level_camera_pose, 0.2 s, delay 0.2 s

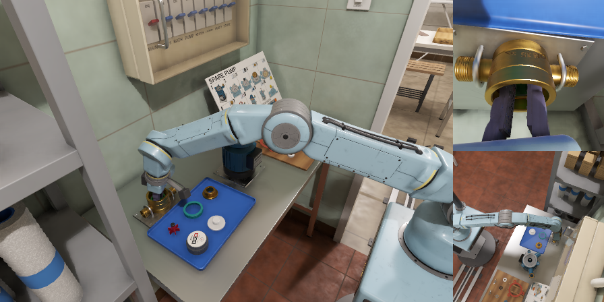R -224 580 562, -21 98 5, -25 0 -97, 15. Camera 625, -2 59 81, 100 3 0
R444645390479598505475500403015

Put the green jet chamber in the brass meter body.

R444645391479598505475500403007
